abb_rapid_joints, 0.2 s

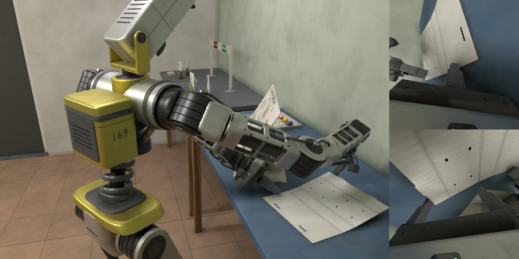R joints 53 46 -42 53 -95 86 -66, 536 -369 51, 9 43 -90, -89 45 13, 110. L joints 61 -8 -104 71 -155 20 -44, 391 -277 15, 27 -80 -54, -17 51 -84, 0. Torso joints 415. Base. Camera -473 -721 610, 68 64 -36, 68 -73 -2
T_ROB_R: MoveAbsJ [53.0,46.1,-42.2,53.5,-95.0,85.8,-65.9], vmax, fine, tool0;
T_ROB_R: g_MoveTo 110.0;
T_ROB_L: MoveAbsJ [60.6,-8.4,-104.4,70.5,-154.6,20.2,-44.2], vmax, fine, tool0;
T_ROB_L: g_MoveTo 0.0;
Set_torso [414.6];
Set_base [0.0,0.0,0.0];

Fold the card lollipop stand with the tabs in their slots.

T_ROB_R: MoveAbsJ [53.0,47.9,-42.0,57.8,-93.7,88.7,-62.6], vmax, fine, tool0;
T_ROB_L: MoveAbsJ [60.5,-9.5,-105.6,68.5,-153.4,20.4,-44.4], vmax, fine, tool0;
Set_torso [413.7];
Set_base [-0.1,0.0,0.0];
